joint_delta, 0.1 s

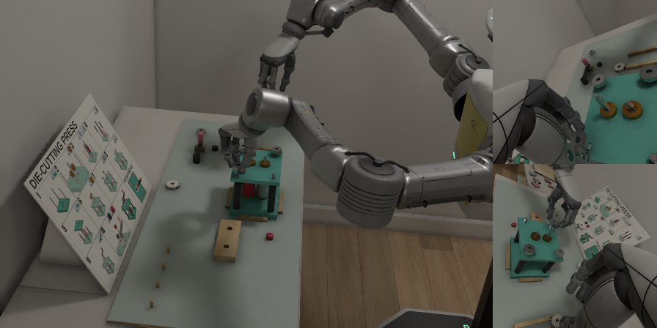R joints 100 81 -82 121 105 -50 11, 596 -205 231, 0 0 -100, 63 77 0, 30, tips 15 28 134, 25 74 135, 6 74 135, -11 44 71. L joints 87 58 -74 110 82 -52 26, 668 76 153, 2 0 -100, -64 77 -1, 20, tips 16 -32 134, 26 -69 135, 7 -68 135, -11 -47 60. Torso joints 586. Base. Camera 562 1414 958, 6 -86 -51, -99 -10 5

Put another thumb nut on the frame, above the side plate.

R500500500500500500500499t500500500i500500500m500500500r500500500 L494498498501493504501485t499487496i499506498m500507497r500501500 B500500500
